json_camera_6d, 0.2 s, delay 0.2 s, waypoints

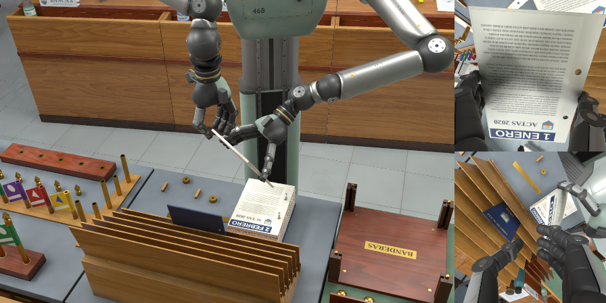R -30 -54 1281, 9 79 60, 75 -45 48, 21, tips 0 -20 145, 23 18 146, 0 18 146, -23 18 146. L 46 21 1423, -68 73 4, 60 59 -54, 126, tips 0 83 140, 23 -80 143, 0 -80 143, -23 -79 143. Base. Camera 1165, -6 -78 -62
{"right": {"position": [-0.030, -0.054, 1.281], "rotation": [-0.654, -0.407, 0.638, 0.751, -0.451, 0.482], "gripper": 0.021, "thumb": [0.000, -0.020, 0.145], "index": [0.023, 0.018, 0.146], "middle": [0.000, 0.018, 0.146], "ring": [-0.023, 0.018, 0.146]}, "left": {"position": [0.046, 0.021, 1.423], "rotation": [0.417, 0.347, 0.840, 0.600, 0.589, -0.541], "gripper": 0.126, "thumb": [0.000, 0.083, 0.140], "index": [0.023, -0.080, 0.143], "middle": [0.000, -0.080, 0.143], "ring": [-0.023, -0.079, 0.143]}, "base": [0.000, 0.000, 0.000]}

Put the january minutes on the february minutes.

{"right": {"position": [-0.071, 0.054, 1.270], "rotation": [-0.880, -0.230, 0.415, 0.474, -0.385, 0.792], "gripper": 0.021, "thumb": [0.000, -0.021, 0.145], "index": [0.023, 0.019, 0.146], "middle": [0.000, 0.019, 0.146], "ring": [-0.023, 0.019, 0.146]}, "left": {"position": [0.070, 0.067, 1.460], "rotation": [0.480, -0.085, 0.873, 0.788, 0.479, -0.386], "gripper": 0.126, "thumb": [0.000, 0.063, 0.148], "index": [0.023, -0.069, 0.148], "middle": [0.000, -0.069, 0.148], "ring": [-0.023, -0.072, 0.146]}, "base": [0.000, 0.000, 0.000]}
